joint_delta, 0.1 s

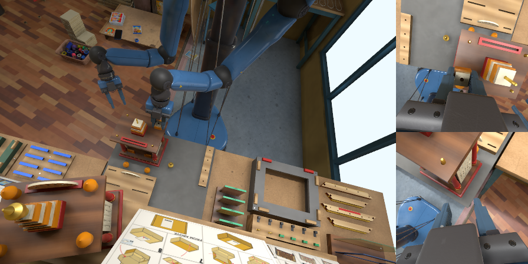R joints 50 2 111 37 -108 -76, 408 -403 986, 44 37 -82, 64 -77 0, 44. L joints -45 36 85 -10 -111 42, 510 -165 1085, 23 -1 -97, 2 -100 2, 29. Torso joints 778. Base. Camera 887 -8 1822, -47 1 -89, -22 97 13

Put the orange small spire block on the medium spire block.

L477571422499503511471 B500500500
